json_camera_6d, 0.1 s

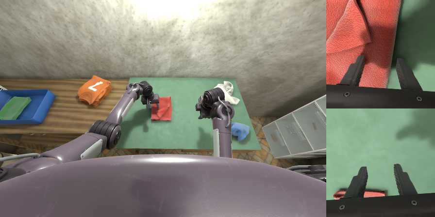R 214 28 707, 0 37 93, 1 93 -37, 44. L -66 -13 872, 17 49 86, -99 9 15, 52. Base. Head 0 60. Camera 779, 0 -50 -87
{"right": {"position": [0.214, 0.028, 0.707], "rotation": [1.000, -0.005, 0.002, 0.006, 0.928, -0.373], "gripper": 0.044}, "left": {"position": [-0.066, -0.013, 0.872], "rotation": [0.001, 0.869, -0.495, -0.985, 0.086, 0.149], "gripper": 0.052}, "base": [0.000, 0.000, 0.000], "head": [-0.001, 1.048]}

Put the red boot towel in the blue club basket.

{"right": {"position": [0.214, 0.028, 0.707], "rotation": [1.000, -0.006, 0.001, 0.006, 0.928, -0.373], "gripper": 0.044}, "left": {"position": [-0.065, -0.012, 0.874], "rotation": [0.001, 0.869, -0.495, -0.985, 0.086, 0.149], "gripper": 0.052}, "base": [0.000, 0.000, 0.000], "head": [0.000, 1.047]}
